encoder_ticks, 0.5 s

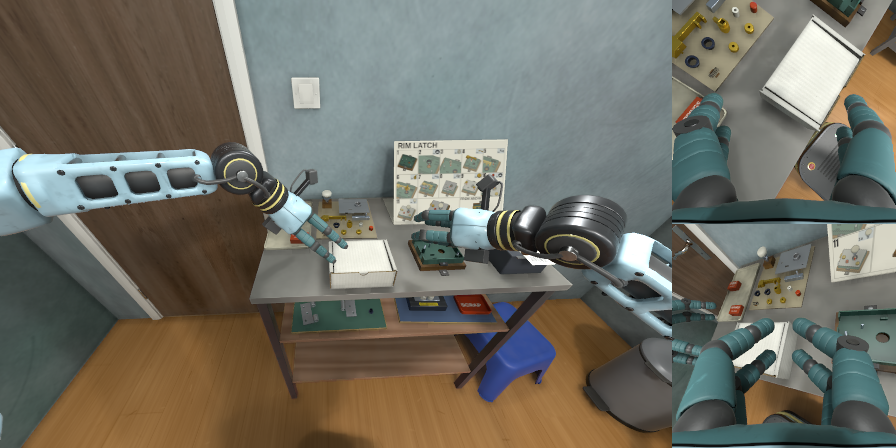R joints 58 62 -43 126 -107 57 -42, 519 -124 141, 62 57 -53, 36 -82 -45, 16, tips 19 -16 131, 19 16 131, -19 16 132, -19 -16 131. L joints 128 49 -119 110 -63 49 -84, 505 95 108, 29 -49 -82, -73 -67 14, 112, tips 18 65 132, 19 -66 131, -19 -66 131, -19 66 131. Torso joints 451. Base. Camera 139 11 429, 79 10 -61, 13 -99 0
2704,2759,1561,3482,834,2693,1574,16,19,-16,131,19,16,131,-19,16,132,-19,-16,131,3501,2610,696,3294,1335,2610,1090,112,18,65,132,19,-66,131,-19,-66,131,-19,66,131,451,0,0,2048

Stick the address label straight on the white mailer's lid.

2583,2978,1643,3530,871,2524,1783,16,19,-16,131,19,16,131,-19,16,131,-19,-16,132,3572,2485,643,3237,1325,2683,1384,112,18,65,132,19,-66,131,-19,-65,131,-19,66,131,452,0,0,2048
